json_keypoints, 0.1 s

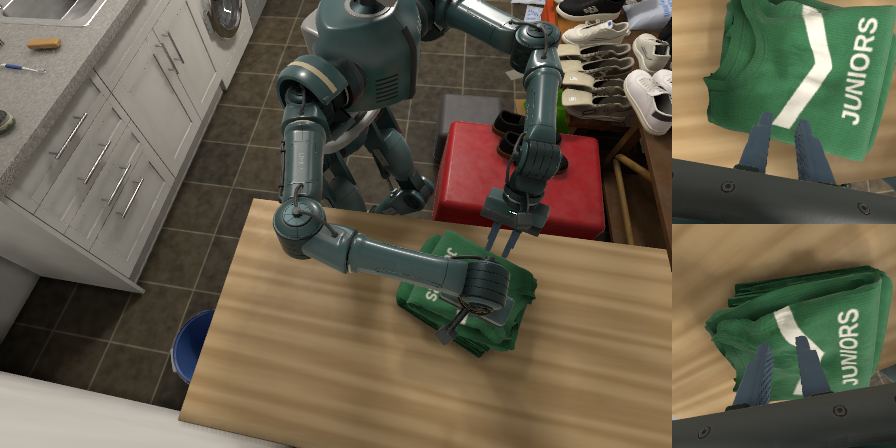R 537 -340 973, 1 17 -98, -99 -15 -4, 24. L 517 -190 973, 13 -38 -91, -99 -15 -8, 24. Base. Camera 528 -641 1738, -36 33 -87, 76 64 -8
{"right": {"points": [535.7, -361.0, 1091.0, 558.8, -336.7, 973.7, 515.1, -343.5, 972.0]}, "left": {"points": [501.3, -144.1, 1082.8, 495.4, -193.3, 971.3, 538.3, -186.7, 974.6]}, "base": [0.0, 0.0, 0.000]}

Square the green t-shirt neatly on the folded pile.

{"right": {"points": [499.0, -362.2, 1090.3, 516.0, -340.3, 972.3, 481.9, -345.6, 971.4]}, "left": {"points": [467.5, -157.0, 1083.5, 460.9, -200.5, 970.5, 495.7, -195.3, 971.9]}, "base": [-0.1, 0.0, 0.000]}
